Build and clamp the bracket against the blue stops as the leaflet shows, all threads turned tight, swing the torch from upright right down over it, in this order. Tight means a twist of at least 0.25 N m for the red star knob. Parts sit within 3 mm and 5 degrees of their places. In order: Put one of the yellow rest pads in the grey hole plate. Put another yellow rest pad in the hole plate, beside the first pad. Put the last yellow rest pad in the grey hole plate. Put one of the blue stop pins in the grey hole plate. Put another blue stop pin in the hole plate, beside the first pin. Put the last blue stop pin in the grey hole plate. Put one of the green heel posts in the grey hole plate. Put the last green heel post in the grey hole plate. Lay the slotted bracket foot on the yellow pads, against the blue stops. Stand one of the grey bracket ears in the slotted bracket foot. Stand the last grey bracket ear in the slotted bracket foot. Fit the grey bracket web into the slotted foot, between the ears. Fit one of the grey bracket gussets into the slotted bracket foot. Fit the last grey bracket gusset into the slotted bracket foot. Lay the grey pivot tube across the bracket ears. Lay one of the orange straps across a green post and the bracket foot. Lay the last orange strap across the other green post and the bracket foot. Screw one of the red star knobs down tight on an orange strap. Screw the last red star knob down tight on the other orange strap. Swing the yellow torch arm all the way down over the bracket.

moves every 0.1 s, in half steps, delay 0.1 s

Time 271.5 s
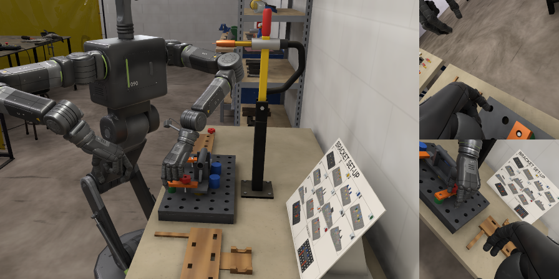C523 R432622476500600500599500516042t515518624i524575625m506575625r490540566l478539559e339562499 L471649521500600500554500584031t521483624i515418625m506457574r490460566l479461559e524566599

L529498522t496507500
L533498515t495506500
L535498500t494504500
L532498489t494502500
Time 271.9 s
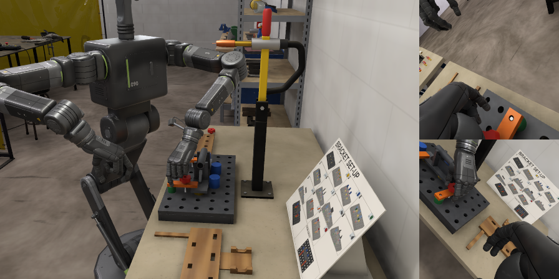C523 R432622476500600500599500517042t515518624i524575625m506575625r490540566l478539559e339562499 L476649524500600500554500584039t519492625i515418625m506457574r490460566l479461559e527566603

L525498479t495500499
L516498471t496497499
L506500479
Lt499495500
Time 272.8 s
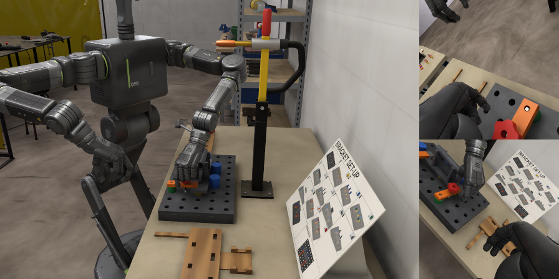C523 R432622476500600500599500517042t515518624i524575625m506575625r490540566l478539559e339562499 L481650519500600500554500584040t513493624i515418625m506457574r490460566l479461559e527569602

L484498476t504491500
L472498477t505491500e475500468
L464498485t506491500
L459498500t508492500
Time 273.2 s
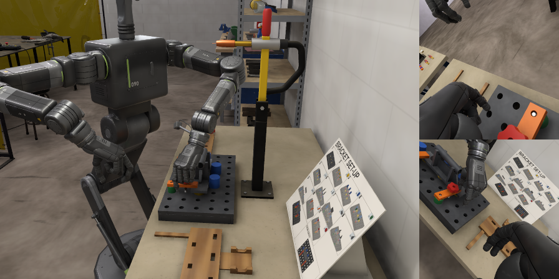C523 R432622476500600500599500517042t515518624i524575625m506575625r490540566l478539559e339561499 L479650515500600500554500584036t510489624i515418625m506457574r490460566l479461559e523569598

L461500512
L465500525t508500500
L477500533t506505500
L490500540t503508500
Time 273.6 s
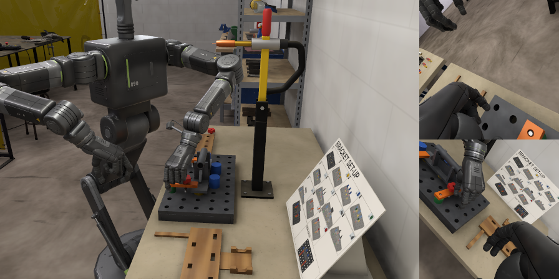C523 R432622475500600500599500516042t515518624i524575625m506575625r490540566l478539559e339561500 L472649515500600500554500584026t516478624i515418625m506457574r490460566l479461559e522568597

L505500538t500508500e519504524
L515500534t498509501e522514529
L525500526t496510501
L532500519t495510501
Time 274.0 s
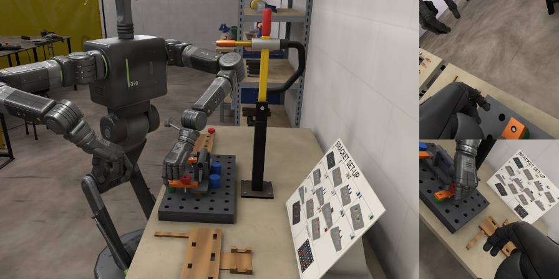C523 R432622476500600500599500517042t515518624i524575625m506575625r490540566l478539559e339561499 L472649522500600500554500584032t521484624i515418625m506457574r490460566l479461559e526568602

L537500507t494507500
L535498495
L532498484t495501499
L521498475t497499500
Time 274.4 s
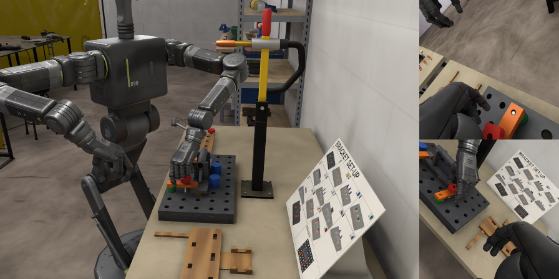C523 R432622476500600500599500517042t515518624i524575625m506575625r490540566l478539559e339561499 L478650523500600500553500585042t516494624i515418625m506457574r490460566l479461559e528569604

L512498476t498497500
L502498486t499496500
Lt500494500
Lt502494500
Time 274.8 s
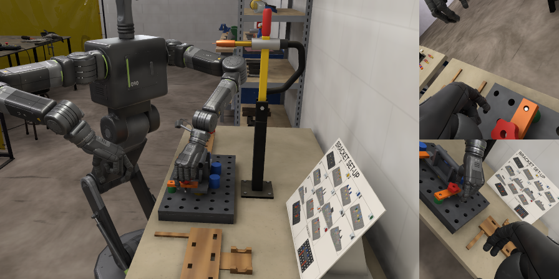C523 R432622476500600500599500517042t515518624i524575625m506575625r490540566l478539559e339561499 L481650519500600500554500584042t512494624i515418625m506457574r490460566l479461559e527571603

Lt503493500
L500498500
L494498492t504493500
L488498481t504492500
L478496477t504491500
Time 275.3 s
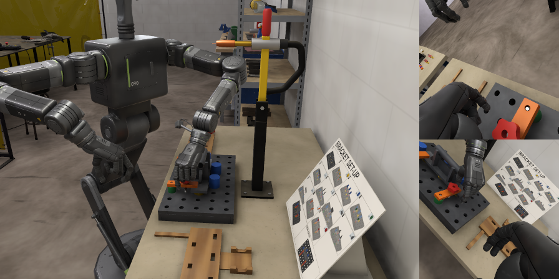C523 R432622476500600500599500517042t515518624i524575625m506575625r490540566l478539559e339561499 L481650519500600500554500584040t513492624i515418625m506457574r490460566l479461559e527571603

L468496478t505490500
L460496490t507490500
L460498504e487488482
L462498519t508497501e493482487
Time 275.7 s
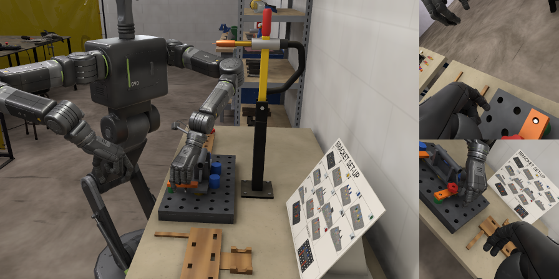C523 R432622475500600500599500517042t515518624i524575625m506575625r490540566l478539559e339561500 L477650514500600500554500584033t511486624i515418625m506457574r490460566l479461559e523572599

L471500531t508503501
L483500536t505506501
L497502538t502508501
L511500535t500509501
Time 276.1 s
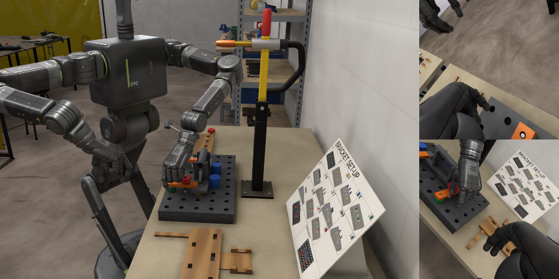C523 R432622476500600500599500516042t515518624i524575625m506575625r490540566l478539559e339561500 L471650518500600500554500584028t519480624i515418625m506457574r490460566l479461559e523569598

L521500531t498508500
L529498522t496507500
L533500515t495507499
L537498502t493505499
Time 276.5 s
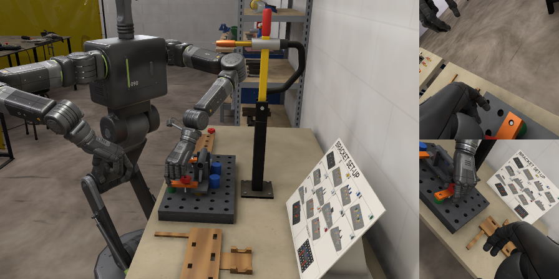C523 R432622476500600500599500517042t515518624i524575625m506575625r490540566l478539559e339561499 L473650523500600500554500584035t521487625i515418625m506457574r490460566l479461559e526568602

L535498489
L526498478t494500500
L515498473
L506498479t498497500
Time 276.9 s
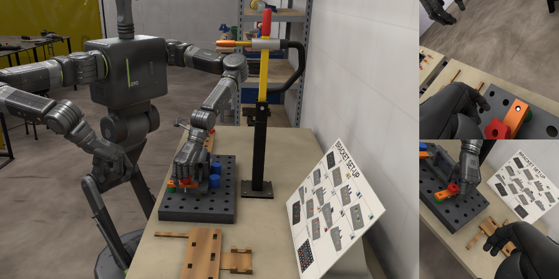C523 R432622476500600500599500517042t515518624i524575625m506575625r490540566l478539559e339561499 L480650522500600500553500585042t515494624i515418625m506457574r490460566l479461559e528569604

Lt500496500
Lt501494500
Lt502493500
Lt503493500
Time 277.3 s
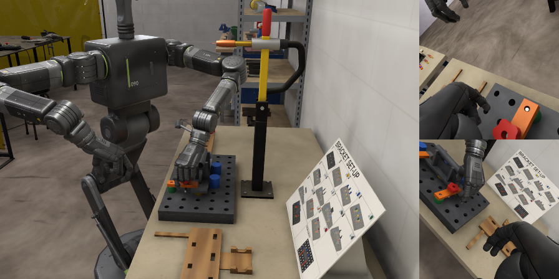C523 R432622476500600500599500516042t515518624i524575625m506575625r490540566l478539559e339561499 L481650519500600500554500584041t512493624i515418625m506457574r490460566l479461559e527570603

L497498497t504493500
L492498485t504493501e487498482
L484496476t505492501
L472496477
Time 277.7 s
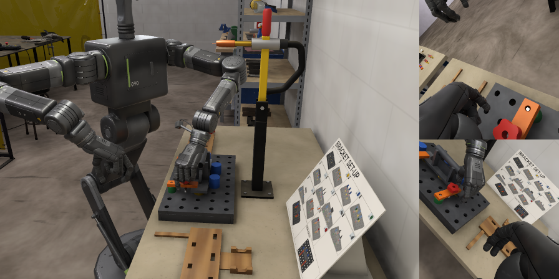C523 R432622476500600500599500517042t515518624i524575625m506575625r490540566l478539559e339561499 L481650518500600500554500584040t513492624i515418625m506457574r490460566l479461559e526571602

L464498485t506490500
L458498498t508491500
L462498511
L465498525t508499500
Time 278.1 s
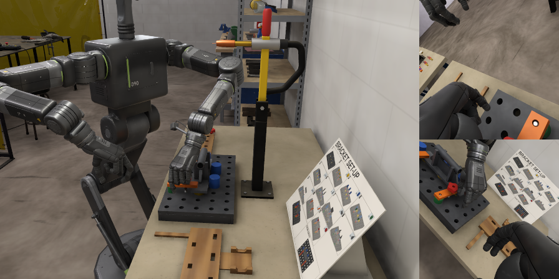C523 R432622475500600500599500516042t515518624i524575625m506575625r490540566l478539559e339561500 L476650514500600500554500584032t510484624i515418625m506457574r490460566l479461559e523570598

L477500533t506504500
L491500538t502507500
L504500537t500508500e512484511
L515500534t498509500
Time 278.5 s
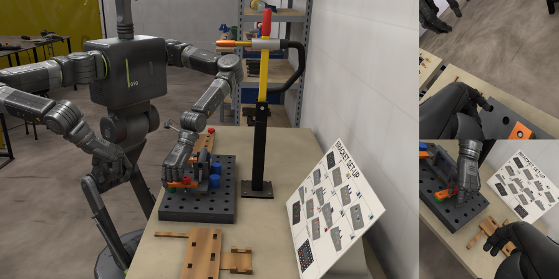C523 R432622476500600500599500516042t515518624i524575625m506575625r490540566l478539559e339561499 L471650520500600500554500584029t520481624i515418625m506457574r490460566l479461559e524567599

L526500528t497509500
L533498517t496508500
L537498507t495506500
L535498495t494505500
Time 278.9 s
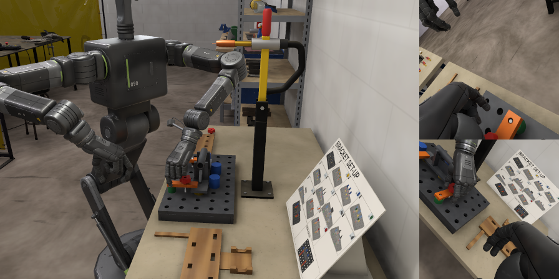C523 R432622476500600500599500517042t515518624i524575625m506575625r490540566l478539559e339561499 L475650524500600500553500584037t520489624i515418625m506457574r490460566l479461559e527566603

L532498484t494502500
L522498474t495499500
L512498473
Lt498496501
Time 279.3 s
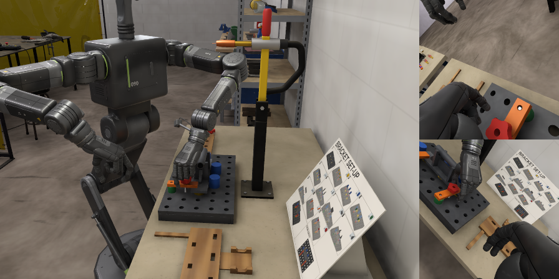C523 R432622476500600500599500517042t515518624i524575625m506575625r490540566l478539559e339561499 L480650521500600500554500584042t514494624i515418625m506457574r490460566l479461559e527569603

Lt500495501
Lt501494501
L500498503t502493500
Lt503492500
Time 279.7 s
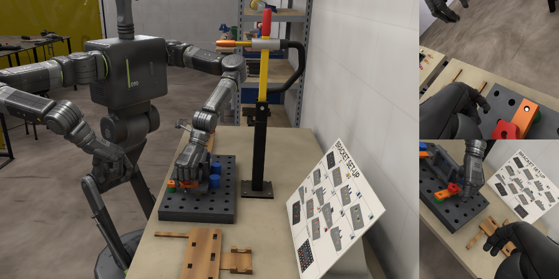C523 R432622476500600500599500516042t515518624i524575625m506575625r490540566l478539559e339561499 L481650519500600500554500584041t512493625i515418625m506457574r490460566l479461559e526569602

Lt504492500
Lt504492500
L496498499t504492500
L493498490t504492500
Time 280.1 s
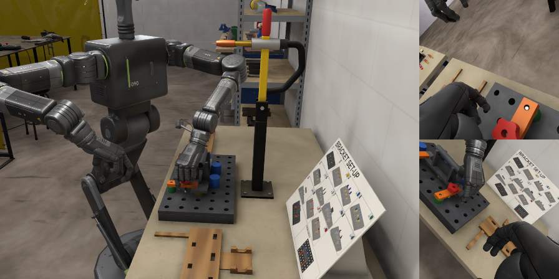C523 R432622476500600500599500517042t515518624i524575625m506575625r490540566l478539559e339561499 L481650519500600500554500584039t513491625i515418625m506457574r490460566l479461559e527569602

L487498479t504491500
L477498475t505491499
L466498481t506490499
L459498494e481490476
